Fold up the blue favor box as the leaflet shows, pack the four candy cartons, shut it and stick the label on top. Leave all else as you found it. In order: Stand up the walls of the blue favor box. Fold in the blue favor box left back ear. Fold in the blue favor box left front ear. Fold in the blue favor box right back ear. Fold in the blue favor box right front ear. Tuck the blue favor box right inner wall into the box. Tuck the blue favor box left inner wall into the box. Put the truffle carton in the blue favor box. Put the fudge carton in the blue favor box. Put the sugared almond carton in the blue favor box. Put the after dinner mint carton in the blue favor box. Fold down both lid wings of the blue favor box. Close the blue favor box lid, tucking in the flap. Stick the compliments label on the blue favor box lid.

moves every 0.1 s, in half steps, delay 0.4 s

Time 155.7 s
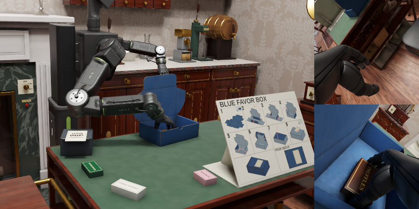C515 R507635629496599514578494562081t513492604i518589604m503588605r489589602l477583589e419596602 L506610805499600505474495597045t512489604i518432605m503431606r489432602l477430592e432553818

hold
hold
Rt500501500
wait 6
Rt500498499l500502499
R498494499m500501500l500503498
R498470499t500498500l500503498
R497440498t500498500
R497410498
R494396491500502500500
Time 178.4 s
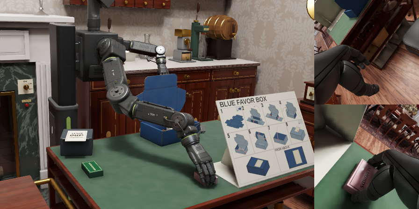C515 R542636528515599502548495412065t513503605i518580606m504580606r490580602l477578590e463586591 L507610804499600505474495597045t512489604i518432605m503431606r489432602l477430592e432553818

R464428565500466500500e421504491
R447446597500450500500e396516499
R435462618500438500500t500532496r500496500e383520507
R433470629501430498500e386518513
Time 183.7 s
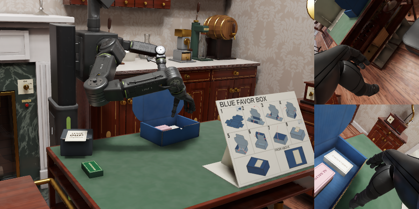C515 R527604613493599514569495572081t512493604i518586605m503586606r489586602l476586587e441578585 L507610804499600505474495597045t512489604i518432605m503431606r489432602l477430592e432553818

hold
hold
hold
B499501493
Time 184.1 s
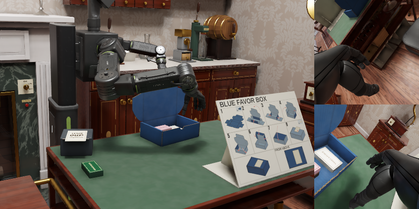C515 R535600608492599513565495575081t512493604i518586605m503586606r489586602l476586587e452571583 L507610804499600505474495597045t512489604i518432605m503431606r489432602l477430592e432553818

B498504479
B497508462
B496512448
B495514437
B495515430
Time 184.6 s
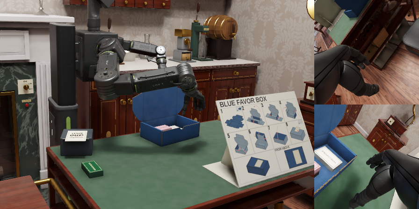C515 R534600606493599513567495575081t512493604i518586605m503586606r489586602l476586587e451571582 L508610803499600505476495597045t512489604i518432605m503431606r489432602l477430592e432553818

B495516427
B494516427
B494514432
B495512441
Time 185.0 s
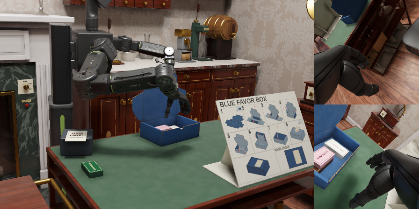C515 R514600591495599514577495563081t512493604i518586605m503586606r489586602l476586587e432571580 L520610790500600505491495599045t512489604i518432605m503431606r489432602l477430592e445553817

B497510454
B498507469
B499503485
B499500489
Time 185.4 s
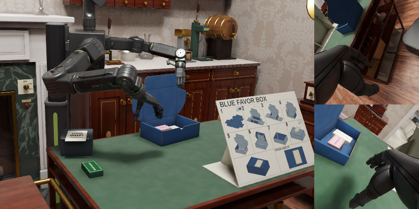C515 R487600576498599515588495546081t512493604i518586605m503586606r489586602l476586587e403571582 L532610770501600505511495599045t512489604i518432605m503431606r489432602l477430592e465553811

B500499479
B499498461
B499497446
B499497436
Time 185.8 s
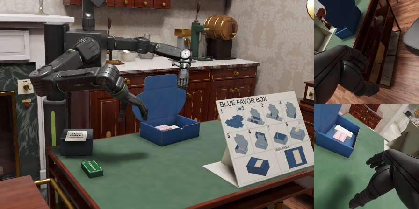C515 R476600572499599515592495539081t512493604i518586605m503586606r489586602l476586587e390571585 L536610762501600505519495598045t512489604i518432605m503431606r489432602l477430592e474553807

B499497430
R499498502 B499496428
B499496432
B499497440
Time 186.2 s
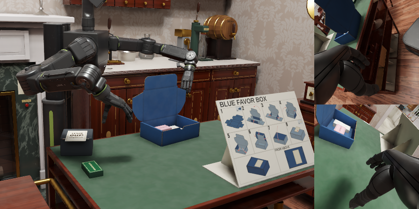C515 R459600563501599515596495528081t512493604i518586605m503586606r489586602l476586587e378571586 L541610744502600505531495595045t512489604i518432605m503431606r489432602l477430592e483553798

B499498453
B499499469
B499499486
hold
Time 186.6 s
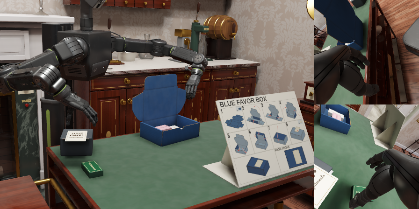C515 R429600552504599514600495508081t512493604i518586605m503586606r489586602l476586587e354571591 L545610713503600505549495587045t512489604i518432605m503431606r489432602l477430592e500553778

hold
hold
hold
hold
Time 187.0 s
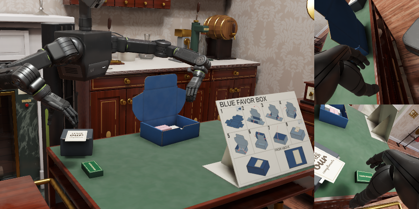C515 R416600550505599514600495501081t512493604i518586605m503586606r489586602l476586587e343571595 L545610701503600504556495583045t512489604i518432605m503431606r489432602l477430592e506553767

R501500503
R505504503501498498500
R515514506504494498500
R530524509508490496500e525516485
R546536515512484494500e538524477
R561546518514478490500e551530472
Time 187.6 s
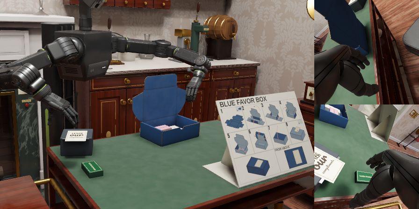C515 R416600550505599514600495501081t512493604i518586605m503586606r489586602l476586587e343571595 L545610701503600504555495583045t512489604i518432605m503431606r489432602l477430592e506553767

R574554522515474489500e560528466
R583556524515470489500e569526463
R589556526512468489500e577520459
R589552523510466492500e583512458
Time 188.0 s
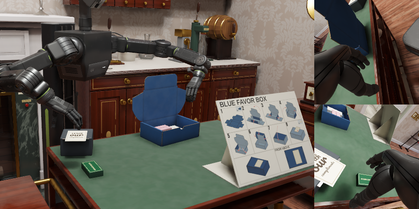C515 R420603551506598518600493505081t512493604i518586605m503586606r489586602l476586587e346572593 L545610702503600504555495583045t512489604i518432605m503431606r489432602l477430592e506553767

R585548518505466493500
R575540508501468496500
R564532496497472498500e579480460
R547524481493476500500e572468463
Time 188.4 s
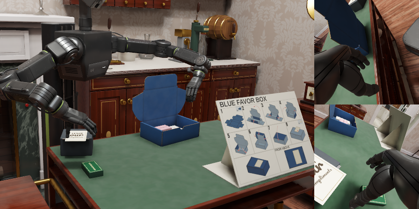C515 R433612554508596527597487520081t512493604i518586605m503586606r489586602l476586587e356577588 L545610701503600504555495583045t512489604i518432605m503431606r489432602l477430592e506553767

R529516469490480500500e564460464
R512508458484484501500e553458469
R498502447483488503500e542454475
R487496442482494502500e528454481
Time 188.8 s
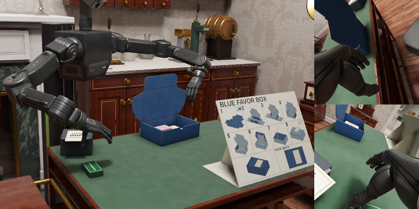C515 R446619556504595531592484536081t512493604i518586605m503586606r489586602l476586587e369576581 L545610701503600504555495583045t512489604i518432605m503431606r489432602l477430592e506553767

R477492442483498503500e521458483
R473490447483500503500e514464487
R473488455486500503500e511472491
R478490465489500502500e509480494
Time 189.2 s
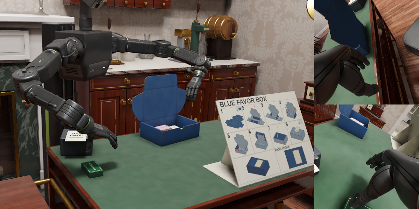C515 R449622550500597526587487547081t512493604i518586605m503586606r489586602l476586587e378570576 L545610701503600504555495583045t512489604i518432605m503431606r489432602l477430592e506553767

R483492479
hold
hold
hold
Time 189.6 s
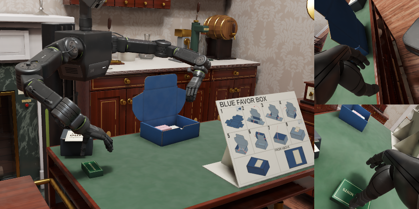C515 R446621541499598518587493549081t512493604i518586605m503586606r489586602l476586587e380564574 L545610701503600504555495583045t512489604i518432605m503431606r489432602l477430592e506553767

hold
hold
hold
hold
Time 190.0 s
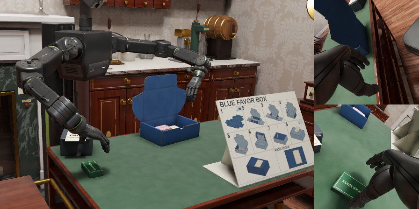C515 R444620538498599515587494549081t512493604i518586605m503586606r489586602l476586587e381562573 L545610701503600504555495583045t512489604i518432605m503431606r489432602l477430592e506553767

R498496503
hold
hold
R499498504
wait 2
R498500503t500501500i500499500r500499500l500501499
R499516502499502502500t500507500i500492500m500495499r500494500l500497501
R499536502t500513500i500487500m500489499r500488500l501493503
R500560500499504502500t500512500i500488500m500488500r500488500
R500572500t500512500i500488500m500487500r500488500l500491504
R500570500t500511500i500493500m500488500r500489500l500488503
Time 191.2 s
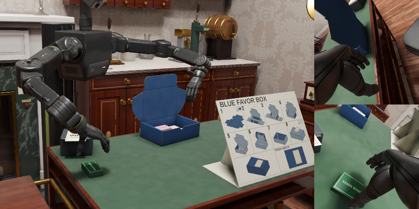C515 R444620538498599515587494549080t512493604i518586605m503586606r489586602l476586587e381562573 L545610701503600504555495583045t512489604i518432605m503431606r489432602l477430592e506553767

R499558502t500506500i500495500m500495500r500495500
R498538503t500504500i500496500m500495500r500495500
Rt500505500m500499501r500495500l500494500
Rt500508500i500497500m500499501r500495500
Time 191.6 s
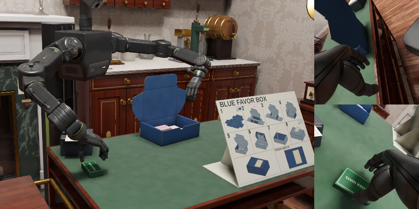C515 R444628538497599515588495547053t512507604i518571605m503573605r489572602l477578590e383566574 L545610701503600504555495583045t512489604i518432605m503431606r489432602l477430592e506553767

Rm500499501
Rt501509499
R496514502
R496494502
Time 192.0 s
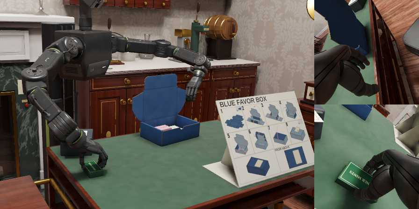C515 R444633538499599514588495547044t512510605i518566605m503567604r489566602l477567592e385570575 L545610702503600504555495583045t512489604i518432605m503431606r489432602l477430592e506553767

R496470502t500511499i500497500m500498500
R498442503
R500420507m500496499r500499500l500498500
R511410530t500498501i500501500m500498500l500502500
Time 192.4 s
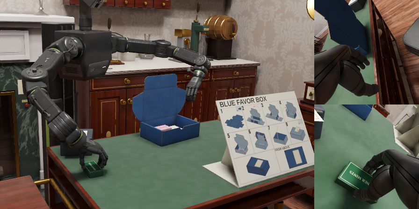C515 R444633538499599514588494547044t513509604i518565605m504567605r489566602l477564592e385570575 L545610702503600504555495583045t512489604i518432605m503431606r489432602l477430592e506553767

R524418556500496500500t500496501i500501500
R533442572
R524468556
hold
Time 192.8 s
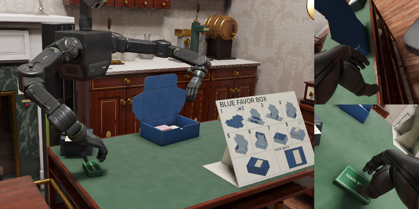C515 R444625538497599514588496547032t513519604i518562605m504565605r489563602l477563592e382566574 L545610701503600504555495583045t512489604i518432605m503431606r489432602l477430592e506553767

hold
hold
hold
R496502499t500499500i500501500r500501500
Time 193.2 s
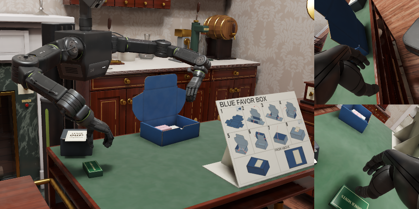C515 R449617546497599514587496549036t513516605i518563605m504564605r489564602l477566592e377558573 L545610702503600504555495583045t512489604i518432605m503431606r489432602l477430592e506553767

R495506494500502500500t500493500i500507500m500506500r500507500l500506500
R491510489500504500500t500488500i500512500m500511500r500512500l500509499
R490512486500506500500t500483500i500516500m500516500r500514500l500512498
R488516482500506500500t500483500i500515500m500517500r500516500l500513496
R486518478500506500500t500487499i500512499m500513500r500511500l500510496
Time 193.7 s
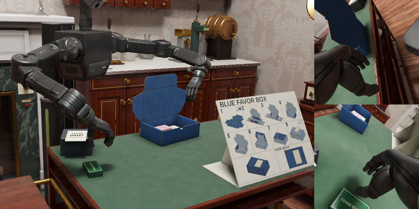C515 R449617547497599514587495549036t513515605i518564605m504564605r489564602l477566592e376557573 L545610701503600504555495583045t512489604i518432605m503431606r489432602l477430592e506553767

R484520477500508500500r500508500l500507496
R484518477498508499500
R488518479498506499500
R488514482498506499500
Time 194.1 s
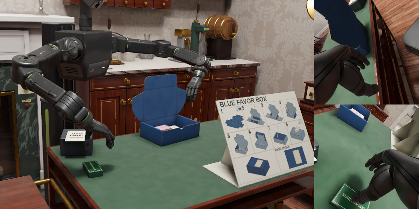C515 R448619544498599515588495546069t512499605i518581606m503580605r489580602l477580590e377558573 L545610701503600504555495583045t512489604i518432605m503431606r489432602l477430592e506553767

R490512486
R491508489500504500500
R495506494
hold
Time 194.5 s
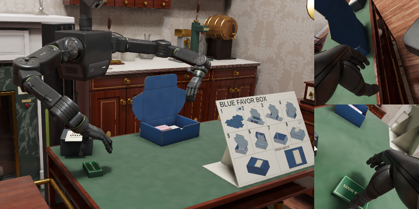C515 R446622540499599515590495543081t512492604i518587605m503587605r489588602l478584588e378560574 L545610701503600504555495583045t512489604i518432605m503431606r489432602l477430592e506553767

hold
hold
hold
R498512503t500508501i500492501m500495500r500495500l499494503
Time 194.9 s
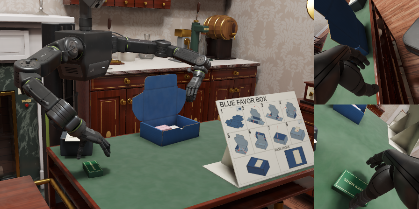C515 R444624538499599515591495541081t512492604i518587605m503587605r489588602l478584588e379562574 L545610701503600504555495583045t512489604i518432605m503431606r489432602l477430592e506553767

R498528503t500513501i500486501m500489500r500490500l499489504
R498546503t500513500i500487500m500488500r500489500l500489503
R499552502t500510500i500489500m500488500r500489500l500490501
R499552502t500509500i500489500m500488500r500489500
R499542502t500506500i500495500m500488500r500489500l500495500
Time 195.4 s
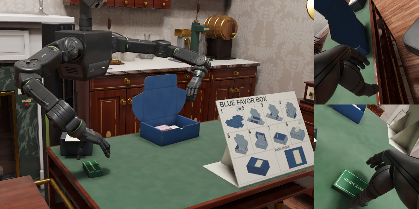C515 R444624538499599515591495541080t513493604i518585605m503586605r489587602l477583588e379563574 L545610701503600504555495583045t512489604i518432605m503431606r489432602l477430592e506553767

R498528503t500505500i500495500m500495500r500495500l500496500
Rm500499500r500500499l500496500
Rt500510499i500493499r500500499
Rt501512499m500499499
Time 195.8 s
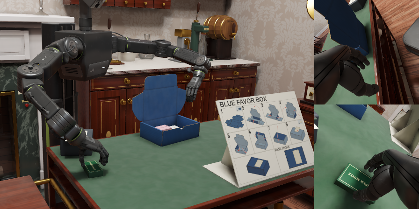C515 R444632538499599515591495541049t513508605i518569605m504571605r489572602l477569592e381568575 L545610701503600504555495583045t512489604i518432605m503431606r489432602l477430592e506553767

Rt501512499i500493499m500498499r500499500
Rt501513498i499492499m500497499r500498500
R499502502t501514498i499491499l500498500
Rt501516498i500490499m500496500
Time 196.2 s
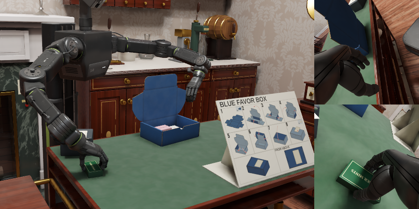C515 R444635538499599515591495541047t513509605i518567605m503568606r489568602l477565591e383570575 L545610702503600504555495583045t512489604i518432605m503431606r489432602l477430592e506553767

hold
R499498502t501518498i500489499r500498500
R498478503t501519497m500496499
R498454503t501521497i499488498l499498500
R498428503
R500414507t501523496i499486498m500495499r501497500
R511412527500498500500
R524418553500494500500t501525495i500485498m500494499l500499500
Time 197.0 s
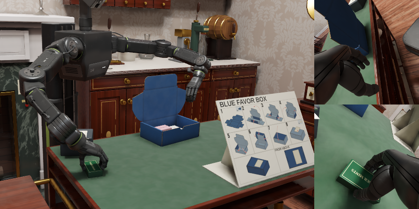C515 R444635538499599515591495541045t513509604i518567605m503568605r489568602l477565591e383570575 L545610701503600504555495583045t512489604i518432605m503431606r489432602l477430592e506553767

R541438585500490500500t501526495r500497500
R553460613501488498500t501527494i500484497r500496500
R562476628501486498500t501528494i500483497m500493499l501500500
R563484637501486498500t501530493m500493498r500496499
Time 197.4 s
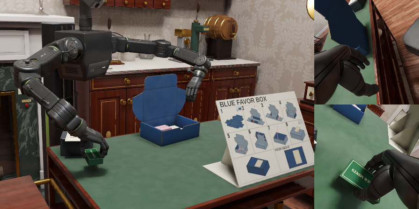C515 R445622539499599514591495541045t513510604i517567605m503568605r490567602l477564591e378562574 L545610701503600504555495583045t512489604i518432605m503431606r489432602l477430592e506553767

R565486638501486498500i499482496m500492498
R567488639501486498500t501532492i499481496r500495499l500499500
R567488639501484498500e530544499
R570488638501484498500e542554500
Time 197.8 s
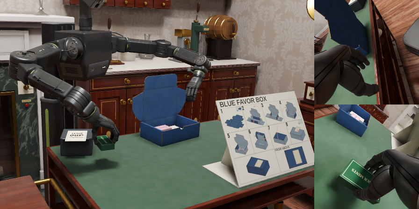C515 R454616555498599514588496547045t513510604i518567605m503567605r489567602l477564591e375554573 L545610702503600504555495583045t512489604i518432605m503431606r489432602l477430592e506553767

R570486638501484498500
R571486637501486498500
R573488633501486498500
R579490628501488498500
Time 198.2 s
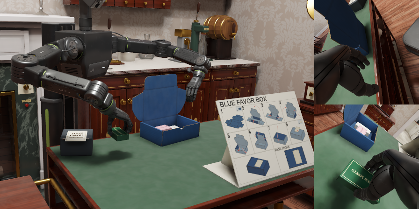C515 R464614576496599514584496554045t513510605i517567605m503567605r489567602l477563591e376557573 L545610702503600504555495583045t512489604i518432605m503431606r489432602l477430592e506553767

R588492622t501531492i500482496
R598492614
R606494607
R611496604499498497500
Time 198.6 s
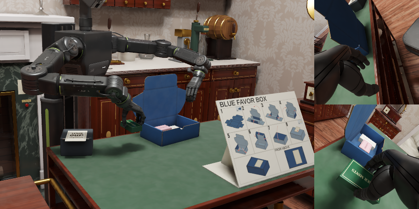C515 R476613597495599514580495560044t513510605i517567605m503567605r489567602l477563591e385567574 L545610702503600504555495583045t512489604i518432605m503431606r489432602l477430592e506553767

R612498602t500530493i500483497m501493499l499500501
R613498600
R614498599
R612502598t501529493r501496499
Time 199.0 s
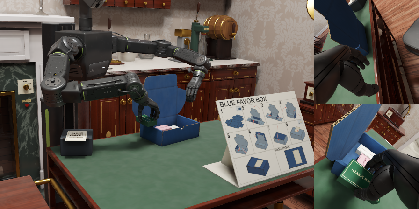C515 R491612615495599514578495562044t513510605i517567605m503567605r489567602l477563591e402578578 L545610702503600504555495583045t512489604i518432605m503431606r489432602l477430592e506553767

R607514591t501528493i499484497
R594532582t501528494m500493498
R567558558t501527494r500496500
R538578533
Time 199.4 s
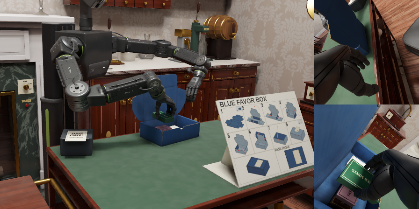C515 R509612630495599514577495563045t512510605i518567605m504567605r489567602l477563592e422584586 L545610702503600504555495583045t512489604i518432605m503431606r489432602l477430592e506553767

R515578513
R502566504
R498542499
Rt501528494
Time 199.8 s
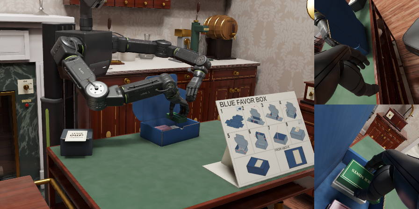C515 R524618642495599514577495563045t512510605i517567605m503567605r489568602l477563592e438586598 L545610702503600504555495583045t512489604i518432605m503431606r489432602l477430592e506553767

hold
hold
R497502498
hold
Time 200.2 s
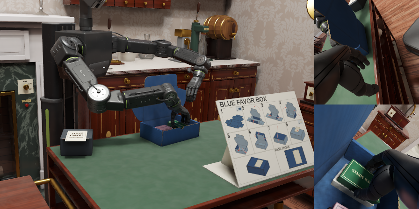C515 R525628643496599514577495563045t512510605i517567605m503567605r489567602l477563592e439590602 L545610702503600504555495583045t512489604i518432605m503431606r489432602l477430592e506553767

Rt501522496i500488498m500495499r500497499
Rt500507500i500496500m500498500r500499500
Rt500499500i500501500m500501500r500501500l500501500
Rt500499500i500501500m500501500r500501500l500502500
Rt500499500i500502500m500502500r500502500
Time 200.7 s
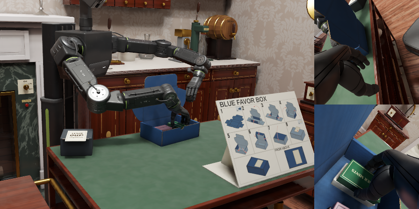C515 R525628643496599514577494563045t512510605i517567605m503567605r489567602l477564592e439590602 L545610702503600504555495583045t512489604i518432605m503431606r489432602l477430592e506553767

Rt500498500i500502500m500502500r500503500l499502500
Rt500494500i500505500m500505500r500505500l499509500
Rt500494500i500507500m500507500r500507500l499511499
Rt500496500m500505500r500504500l499511499
Rt500499500i500502500m500502500l500504499
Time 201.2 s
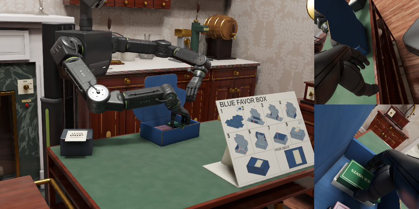C515 R525628643496599514577494563049t512508605i517569605m503569605r489569602l478565592e439590602 L545610702503600504555495583045t512489604i518432605m503431606r489432602l477430592e506553767

R497498501
Rt500501500l500501500
R497494501l500501500
R497472501e507484493
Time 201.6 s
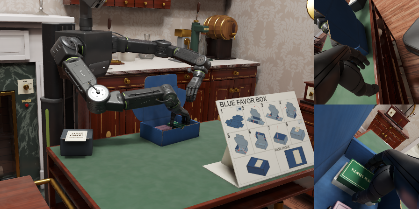C515 R525628643496599514578494563061t512502605i518576605m503576605r489576602l477575591e439590602 L545610702503600504555495583045t512489604i518432605m503431606r489432602l477430592e506553767

R498446499
R505416493
R510402485
R521412473
R527432465
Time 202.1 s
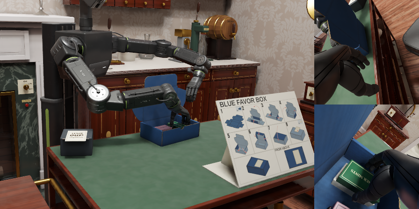C515 R525626643496599514578494563061t512503605i518576605m503576605r489576602l477578591e439590602 L545610702503600504555495583045t512489604i518432605m503431606r489432602l477430592e506553767

R522460469
hold
R503492492
R498496499500500500500
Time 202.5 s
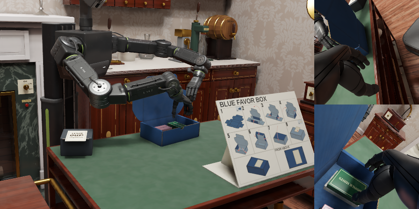C515 R527613641496599514578494563061t512503605i518576605m503576605r489576602l477578591e441584599 L545610702503600504555495583045t512489604i518432605m503431606r489432602l477430592e506553767

hold
hold
hold
hold
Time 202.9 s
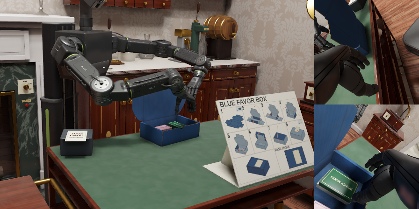C515 R530609637496599514577495563061t512503605i518576605m503576605r489576602l477578591e444581599 L545610702503600504555495583045t512489604i518432605m503431606r489432602l477430592e506553767

R498500499
R499500497
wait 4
B501502497
B503508487
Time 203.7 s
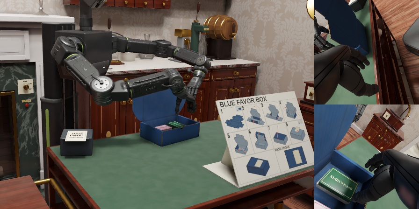C515 R530610637495599514577495563061t512503605i518576605m503576605r489576602l477578591e444581599 L545610702503600504555495583045t512489604i518432605m503431606r489432602l477430592e506553767

B507518472
B511527456
B514535444
B517540435
B519545428
